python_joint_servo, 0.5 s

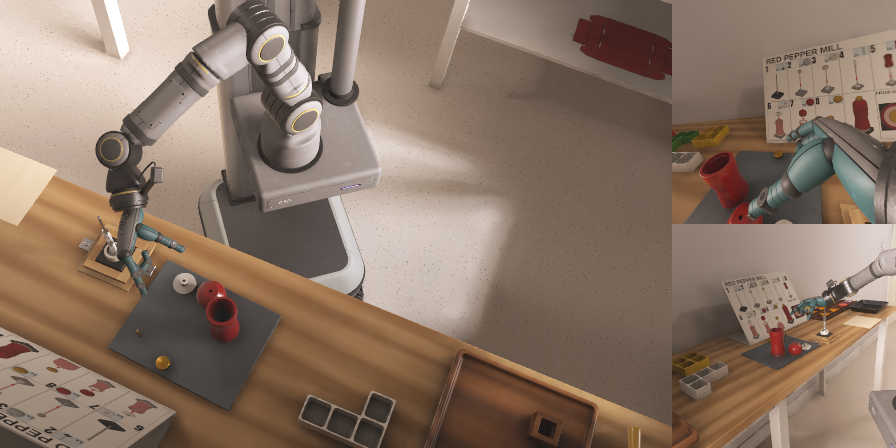R joints 74 10 5 107 73 58 -39, 384 -326 134, 64 53 -56, 64 -77 0, 61, tips 12 -10 103, 12 89 104, 5 37 62. Torso joints 386. Base. Camera 918 -269 1265, -42 21 -88, 29 95 8
arm.servo_j([1.288, 0.176, 0.087, 1.865, 1.274, 1.012, -0.677])
arm.gripper.move(0.061)
arm.move_thumb(0.012, -0.010, 0.103)
arm.move_index(0.012, 0.089, 0.104)
arm.move_middle(0.005, 0.037, 0.062)
torso.move(0.386)
base.move(0.000, 0.000, 0.000)

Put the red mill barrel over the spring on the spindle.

arm.servo_j([1.230, 0.183, 0.133, 1.972, 1.365, 0.897, -0.786])
arm.move_thumb(0.012, -0.011, 0.103)
